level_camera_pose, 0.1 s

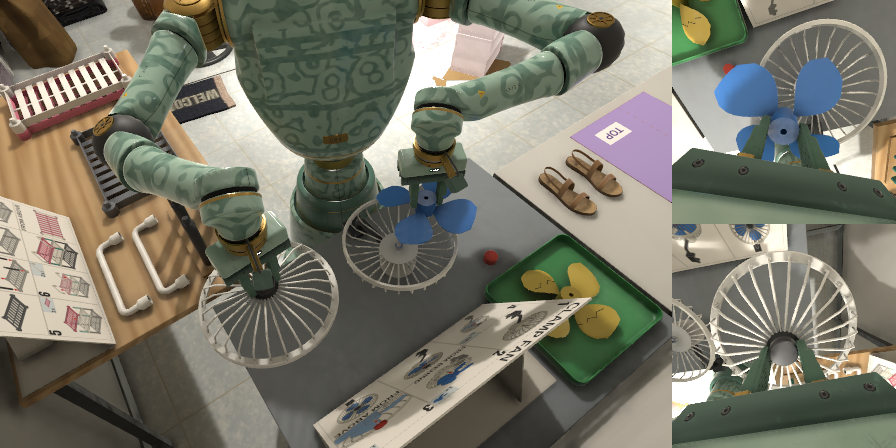R -163 628 368, 0 100 0, -79 0 -61, 36. L 129 668 561, 1 100 2, -100 1 -9, 38. Base. Camera 875, -5 79 61, 100 7 0
R459657342500600500421500439036 L532667390501600502400501491038 B500500500

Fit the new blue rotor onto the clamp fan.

R459657342500600500421500439026 L523667383500600501400500491028
